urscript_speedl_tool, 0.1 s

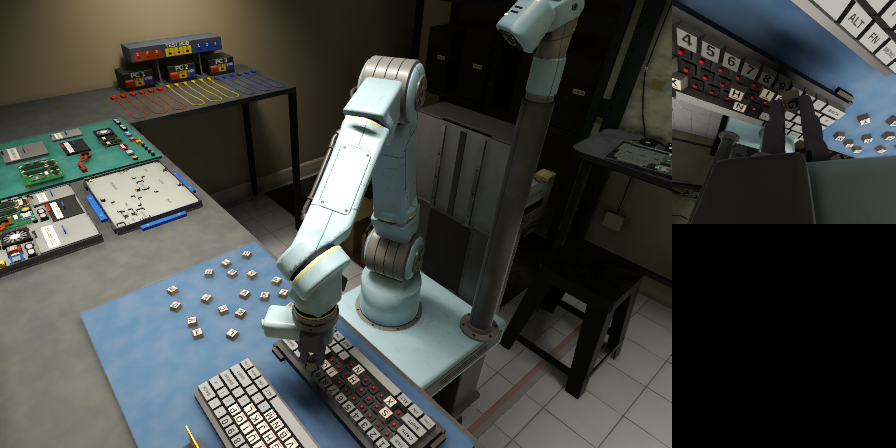R -27 576 476, 1 100 1, -99 0 15, 15. Camera 1508, 0 56 83, 100 -1 0

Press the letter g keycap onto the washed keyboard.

speedl(in_tool([0.036, -0.117, 0.000, -0.01, 0.03, -1.29]), a=5)
rq_move(212)
